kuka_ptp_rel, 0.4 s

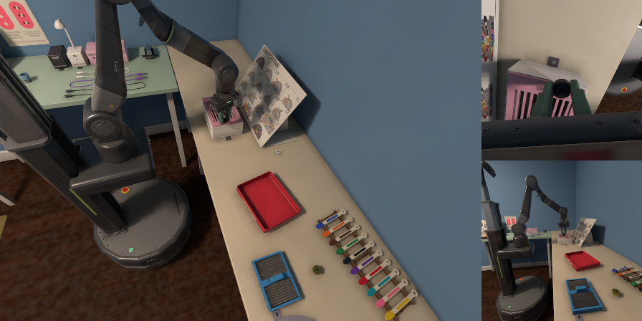R joints -1 30 95 0 55 -107, 498 -60 119, 0 0 -100, -95 -30 0, 24. Torso joints 411. Base. Camera 256 -737 749, 28 56 -78, 93 -37 7

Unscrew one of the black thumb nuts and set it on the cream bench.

PTP_REL {A1 4.96, A2 3.96, A3 6.75, A4 -0.22, A5 -10.87, A6 39.17}
GRIP(0.0)
